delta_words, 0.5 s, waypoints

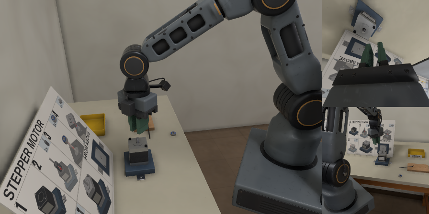R -63 391 624, 1 100 0, 80 0 -59, 15. Base. Camera 560, 0 47 88, 100 1 0

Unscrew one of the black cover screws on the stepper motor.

R right 10 down 26 away 15 cw 29 B500500500
